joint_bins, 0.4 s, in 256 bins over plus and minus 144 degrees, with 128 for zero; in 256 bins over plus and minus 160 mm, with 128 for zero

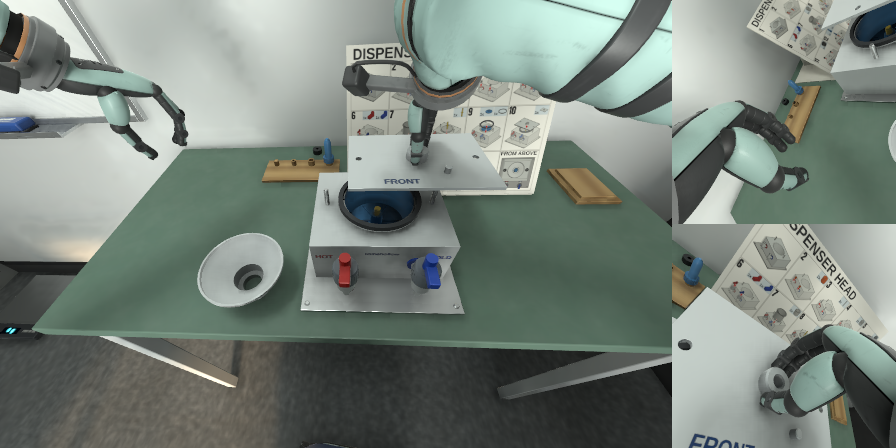R joints 119 46 -65 98 112 -128 130, 592 -43 188, 3 -2 -100, 98 -21 3, 24, tips 12 19 105, 20 56 106, 5 57 106. L joints 89 100 -39 109 131 -89 40, 529 316 220, 0 0 -100, -91 42 -1, 28, tips 12 -19 105, 20 -59 105, 6 -60 106. Torso joints 99. Base. Camera 259 19 389, 65 14 -75, 15 -99 -5

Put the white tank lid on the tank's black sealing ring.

128 128 128 128 128 128 128 30 128 128 128 128 128 128 128 128 128 128 127 128 128 128 128 129 89 128 128 128 128 128 128 128 128 128 128 104 169 128
